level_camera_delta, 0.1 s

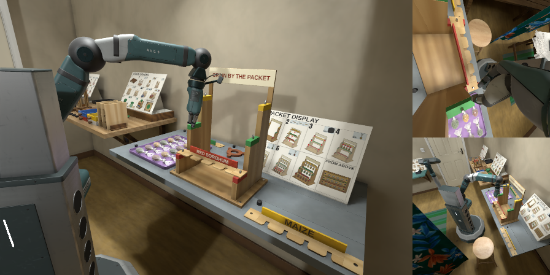R -41 205 788, -9 83 55, -15 54 -83, 12, tips 15 27 125, 15 66 126, 6 44 74. Base. Camera 446, 1 33 95, 100 -4 0

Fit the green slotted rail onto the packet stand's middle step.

R471468530507475489499t500500500i500500500m500499499 B500500500
